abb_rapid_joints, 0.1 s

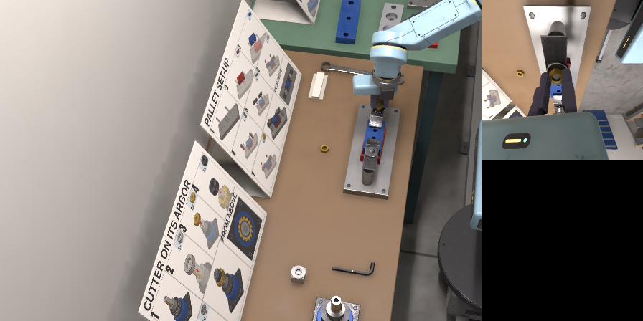R joints 18 11 33 113 -26 67 -102, 451 74 115, 0 0 -100, -98 -21 0, 18. Torso joints 445. Base. Camera 419 1350 1617, 19 -56 -81, -97 -22 -7
MoveAbsJ [17.9,11.0,32.9,113.4,-25.6,67.4,-102.3], vmax, fine, tool0;
g_MoveTo 18.2;
Set_torso [445.2];
Set_base [0.0,0.0,0.0];

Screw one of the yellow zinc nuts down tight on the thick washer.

MoveAbsJ [14.1,10.7,29.2,113.3,-24.8,67.4,-77.7], vmax, fine, tool0;
g_MoveTo 0.2;
Set_base [0.0,0.2,0.0];
